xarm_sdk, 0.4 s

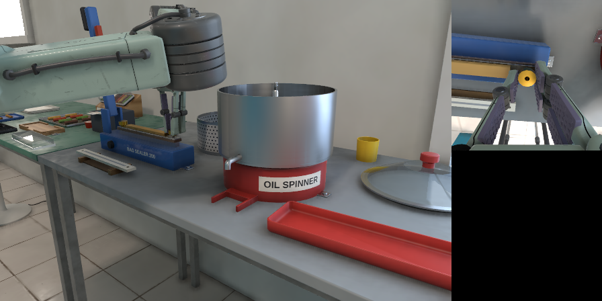R 699 49 863, 0 0 -100, 10 -99 0, 22. Base. Camera 146 -601 1048, 73 63 -29, 65 -76 -2
arm.set_servo_cartesian([698.8, 49.4, 862.8, 179.9, -0.1, 5.8])
arm.set_gripper_position(158)
base.move(0.0, 0.0, 0.0)

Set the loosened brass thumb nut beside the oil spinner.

arm.set_servo_cartesian([698.6, 49.3, 867.9, 179.9, -0.2, 40.2])
arm.set_gripper_position(0)
base.move(0.1, 0.0, 0.0)
